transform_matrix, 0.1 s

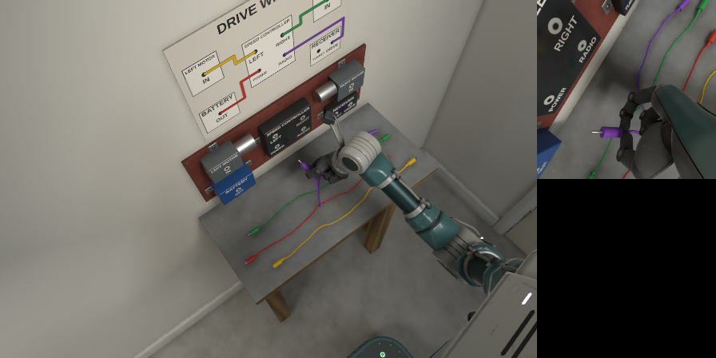R 583 -155 141, 37 70 -61, 21 -71 -68, 0, tips 16 37 107, 24 51 107, 7 45 63, -10 43 56, -22 42 51. Base. Camera 180 146 1112, 42 -19 -89, -60 -79 -12
matrix: 0.906 0.214 0.366 0.583 -0.115 -0.706 0.699 -0.155 0.408 -0.675 -0.614 0.141; gripper: 0.000; thumb: 0.016 0.037 0.107; index: 0.024 0.051 0.107; middle: 0.007 0.045 0.063; ring: -0.010 0.043 0.056; little: -0.022 0.042 0.051
base: 0.000 0.000 0.000

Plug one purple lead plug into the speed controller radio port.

matrix: 0.884 0.006 0.467 0.605 -0.348 -0.657 0.669 -0.206 0.311 -0.754 -0.579 0.154; thumb: 0.019 0.045 0.102; index: 0.021 0.045 0.103; middle: 0.007 0.046 0.063; little: -0.022 0.042 0.052
